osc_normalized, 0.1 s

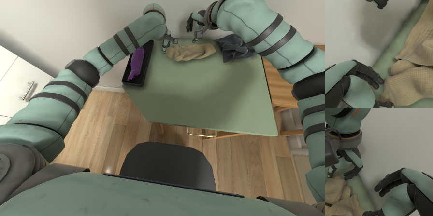R 650 -43 879, 18 11 -98, 86 46 21, 39, tips 12 13 104, 18 65 105, 3 65 105. L 677 66 784, 0 0 -100, -99 16 0, 35, tips 13 -16 104, 18 -63 105, 4 -64 105. Base. Camera 209 10 1202, 33 8 -94, 13 -99 -4

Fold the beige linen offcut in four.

[0.000, 0.000, 0.000, 0.000, 0.000, 0.000, 0.01, 0.000, 0.000, 0.000, 0.000, 0.000, 0.000, 0.000, 0.000, 0.000, -0.005, -0.005, -0.022, 0.000, 0.000, 0.000, 0.12, 0.000, 0.000, 0.000, 0.000, 0.000, 0.000, 0.000, 0.000, 0.000, 0.000, 0.000, 0.000]
